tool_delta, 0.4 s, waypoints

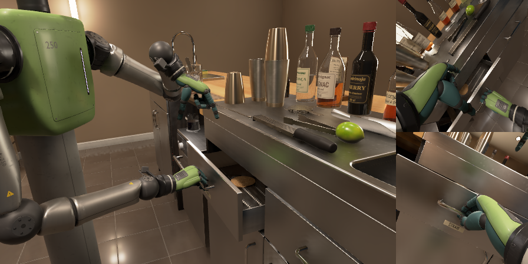R -14 461 850, 50 72 48, 70 -66 27, 0, tips 15 53 120, 21 56 124, 5 39 119, -11 44 119, -27 51 109. L -10 201 814, 0 100 0, -99 0 11, 72, tips 15 13 123, 15 -106 123, 6 -44 74, -10 -40 66, -21 -39 60. Camera 528, -2 30 95, 100 6 0

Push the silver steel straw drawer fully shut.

R491543519498500503501t506529480i499479489m500499499r500500500l500498499 L500500500500500500501t499500500m500500500r500500500l500500500
